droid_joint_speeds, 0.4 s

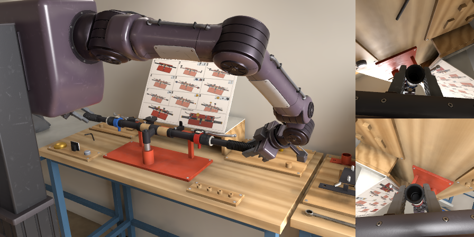R joints 62 88 -101 82 -23 57 -3, 435 -416 107, 31 78 -54, -87 0 -50, 30. L joints 72 88 -111 98 -16 42 5, 439 319 108, 31 -78 -54, 87 0 50, 30. Torso joints 812. Base. Camera -479 -784 545, 78 54 -32, 55 -83 -5

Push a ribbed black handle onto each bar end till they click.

[-0.08, 0.04, 0.06, 0.34, 0.18, -0.27, 0.18, 1.00, -0.07, -0.07, 0.04, 0.24, 0.10, -0.30, 0.12, 1.00, 0.000, 0.000, 0.000, 0.000]
